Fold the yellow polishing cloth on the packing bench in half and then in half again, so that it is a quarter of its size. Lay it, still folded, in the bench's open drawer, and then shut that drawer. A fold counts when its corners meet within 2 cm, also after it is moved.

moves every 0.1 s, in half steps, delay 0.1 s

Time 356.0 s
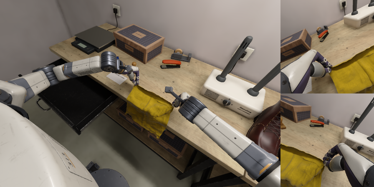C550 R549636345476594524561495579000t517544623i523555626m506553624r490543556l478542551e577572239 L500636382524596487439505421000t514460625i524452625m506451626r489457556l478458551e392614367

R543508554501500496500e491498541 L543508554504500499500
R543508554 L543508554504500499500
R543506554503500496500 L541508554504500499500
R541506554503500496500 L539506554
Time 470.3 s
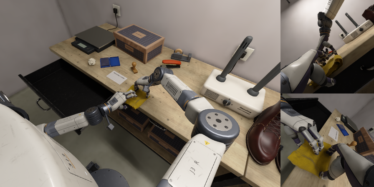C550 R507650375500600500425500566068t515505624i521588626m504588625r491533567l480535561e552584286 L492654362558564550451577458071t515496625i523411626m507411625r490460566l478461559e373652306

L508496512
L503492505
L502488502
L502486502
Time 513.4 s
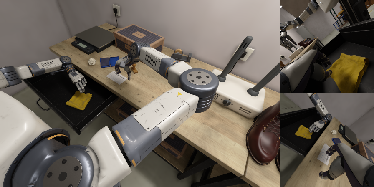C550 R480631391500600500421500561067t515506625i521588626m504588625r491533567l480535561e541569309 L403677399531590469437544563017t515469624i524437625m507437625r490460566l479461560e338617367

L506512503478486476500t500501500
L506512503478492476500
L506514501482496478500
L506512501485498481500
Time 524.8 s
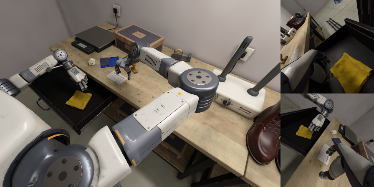C550 R480631391500600500421500561067t515506625i521588626m504588625r491533567l480535561e541569309 L406663395501600500417501556034t515478624i524429625m507429625r490460567l479461560e333629355

L462450442498472477500
L459468432498470475500
L462484426500470476500
L463494424500472476500e427494377
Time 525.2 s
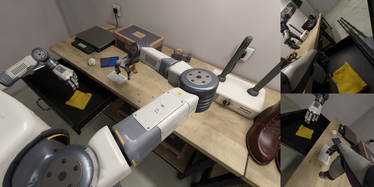C550 R480631391500600500421500561067t515506625i521588626m504588625r491533567l480535561e541569309 L399652384516599502410514540034t515478624i524429625m507429625r490460567l479461560e315626341

L465498425500472476500e456512362
L463502424498472475500e477520345
L461504424498472477500e493516334
L459504422500470478500e509510323
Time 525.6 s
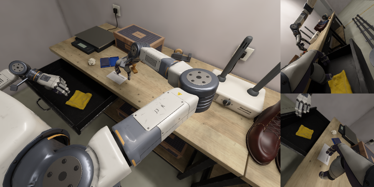C550 R480631391500600500421500561067t515506625i521588626m504588625r491533567l480535561e541569309 L392650368533594507407531521034t515478624i524429625m507429625r490460567l479461560e304627312

L461502422500470478500
L462504420500472476500
L463504422500472476500
L463514424500472478500
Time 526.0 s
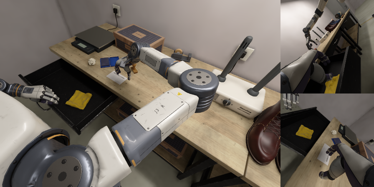C550 R480631391500600500421500561067t515506625i521588626m504588625r491533567l480535561e541569309 L384650352546587516412547502034t515478624i524429625m507429625r490460567l479461560e310628274

L466524427500472478500e582458360
L471544438498470475500e581462391
L478562451498470475500
L485578471500472476500
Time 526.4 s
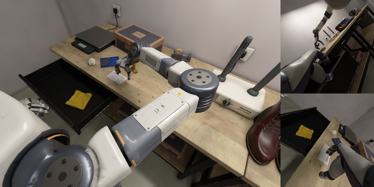C550 R480631391500600500421500561067t515506625i521588626m504588625r491533567l480535561e541569309 L377655337556578528423561484034t515478624i524429625m507429625r490460567l479461560e326620244

L493584484500472476500e573522479
L499586494500472476500e543522496
L502586498500472478500e521520506
L505588505499478484500e517530517
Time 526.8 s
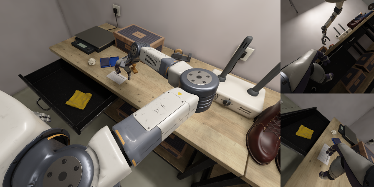C550 R480631391500600500421500561067t515506625i521588626m504588625r491533567l480535561e541569309 L376671334562567541440574469034t515478624i524429625m507429625r490460567l479461560e341623238

L512588514500486490500e521544532
L518572524
L521546528498498500500
L517522521
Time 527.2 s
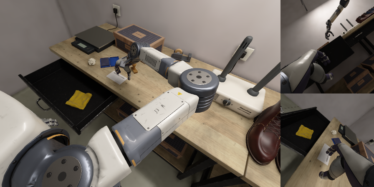C550 R480631391500600500421500561067t515506625i521588626m504588625r491533567l480535561e541568309 L378689336563561548452579463034t515478624i524429625m507429625r490460567l479461560e345631244

L508508510
hold
hold
hold
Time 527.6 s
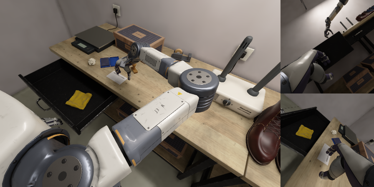C550 R480631391500600500421500561067t515506625i521588626m504588625r491533567l480535561e541568309 L380691339563562548451579462034t515478624i524429625m507429625r490460567l479461560e346634246

L508500512
L518500524
L530500538e482514523
L538500551e470516531
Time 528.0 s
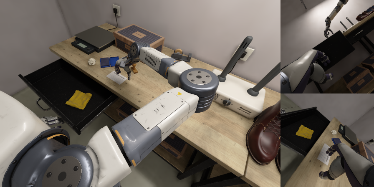C550 R480631391500600500421500561067t515506625i521588626m504588625r491533567l480535561e541568309 L382691342563561548452579463031t515478624i524429625m507434623r490460567l479461560e346635247

L554504573m499492503e467526549
L566506587m499490504e466532563
L571506594m499488505e471536572
L569506592m498487505e489540573
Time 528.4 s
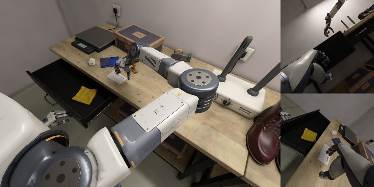C550 R480631391500600500421500561067t515506625i521588626m504588625r491533567l480535561e541569309 L392691354564560548452580464030t515478624i524429625m507435623r490460567l479461560e340639255

L569504590m498488504e505542574
L569502590m498488503e515542576
L569504592m498487503e518540578
L569504594m499486503e522538583
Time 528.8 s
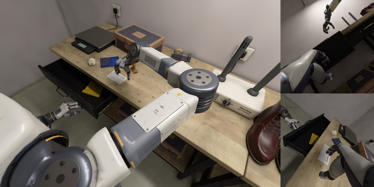C550 R480630391500600500421500561067t515506625i521588626m504588625r491533567l480535561e541569309 L404691370564560548452580463031t515478624i524429625m506434625r490460567l479461560e340647269

L569502594m499485503e523534585
L567502591e527528588
L567502591m499485503e531524589
L567502591m499484503e535520590
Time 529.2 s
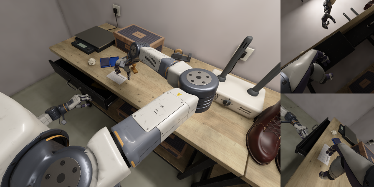C550 R480630391500600500421500561067t515506625i521588626m504588625r491533567l480535561e541569309 L417691387563561548452580463032t515478624i524429625m506432625r490460567l479461560e346654285

L566502587e537516586
L560500582m499484503e538512580
L552500570m499483503e534506569
L544500559e530502560
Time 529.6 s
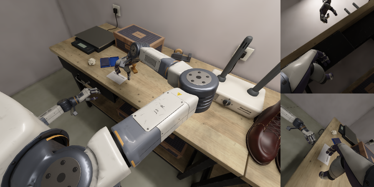C550 R480631391500600500421500561067t515506625i521588626m504588625r491533567l480535561e541569309 L428691402563561548452579463033t515478624i524429625m506431625r490460567l479461560e354657300

L534500547m499483503
L528500538
L525500533m499483503
L521498528m499482503
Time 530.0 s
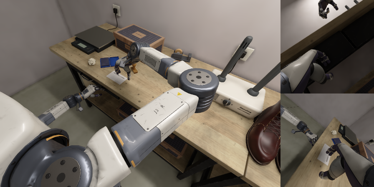C550 R480631391500600500421500561067t515506625i521588626m504588625r491533567l480535561e541568309 L434692409563561548451579463033t515478624i524429625m506431625r490460567l479461560e359658309

L515498521
hold
hold
hold
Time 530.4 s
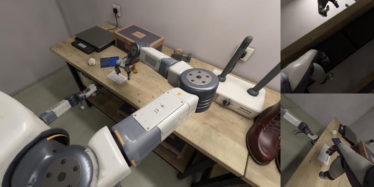C550 R480631391500600500421500561067t515506625i521588626m504588625r491533567l480535561e541569309 L435692412563561548451579463034t515478624i524429625m506429625r490460567l479461560e360658312

Lm500484502
L500498502
L490498488
L477496469m500486502
L461494448m500493501
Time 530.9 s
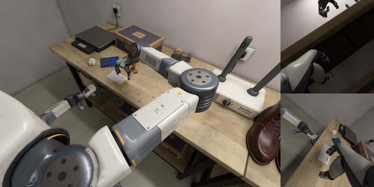C550 R480631391500600500421500561067t515506625i521588626m504588625r491533567l480535561e541569309 L434691410563561548451579462040t515478624i524429625m506417627r490460567l479461560e360658310

L449486434m500510499e445494435
L446474429m500514498e435488429
L449464432m500512498e437482434
L456456439e442476441
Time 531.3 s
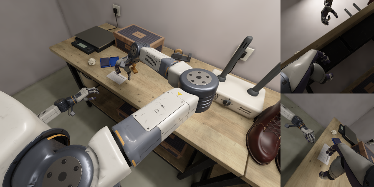C550 R480631391500600500421500561067t515506625i521588626m504588625r491533567l480535561e541569309 L424687396563562548451579462036t515478624i524429625m506425626r490460567l479461560e349656298

L464458453e451476455
L473466467e463482467
L485480481e479490482
L495492493
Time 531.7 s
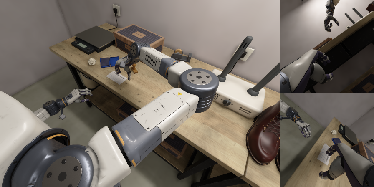C550 R480631391500600500421500561067t515506625i521588626m504588625r491533567l480535561e541569309 L417679387563562548451579462034t515478624i524429625m506428625r490460567l479461560e339652287

hold
hold
L500500500
hold
